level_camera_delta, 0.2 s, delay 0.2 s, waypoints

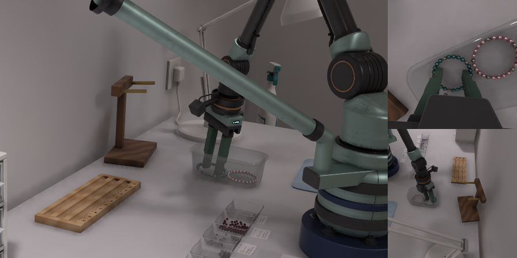R 77 464 1319, -10 99 14, 57 17 -80, 32. Camera 483, 2 28 96, 100 -8 0

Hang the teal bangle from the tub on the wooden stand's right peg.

R498511504509502507523
